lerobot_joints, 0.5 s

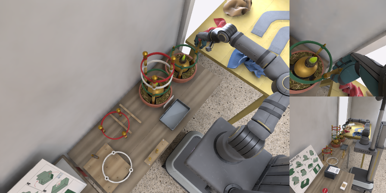R joints 94 68 86 89 -74 52 10, 482 -325 232, -2 0 -100, 97 -25 -2, 11, tips 13 27 104, 20 50 105, 6 50 105. Torso joints 547. Base. Camera 255 350 1106, 27 -28 -92, -75 -66 -2
{"j1.pos": 94.4, "j2.pos": 68.0, "j3.pos": 86.5, "j4.pos": 89.0, "j5.pos": -73.9, "j6.pos": 51.6, "j7.pos": 9.9, "grip.pos": 13, "thumb_x.pos": 13.4, "thumb_y.pos": 26.6, "thumb_z.pos": 104.2, "index_x.pos": 20.4, "index_y.pos": 50.4, "index_z.pos": 105.4, "middle_x.pos": 5.7, "middle_y.pos": 49.7, "middle_z.pos": 105.3, "t1.pos": 546.8, "forward.pos": 0.0, "left.pos": 0.0, "turn_left.pos": 0.0}

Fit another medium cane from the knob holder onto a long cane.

{"j1.pos": 94.1, "j2.pos": 67.4, "j3.pos": 89.6, "j4.pos": 87.2, "j5.pos": -71.5, "j6.pos": 55.2, "j7.pos": 6.4, "grip.pos": 33, "thumb_x.pos": 13.3, "thumb_y.pos": 19.6, "thumb_z.pos": 104.1, "index_x.pos": 20.4, "index_y.pos": 58.7, "index_z.pos": 104.6, "middle_x.pos": 5.7, "middle_y.pos": 58.7, "middle_z.pos": 104.5, "t1.pos": 546.5, "forward.pos": 0.2, "left.pos": 0.2, "turn_left.pos": 0.0}
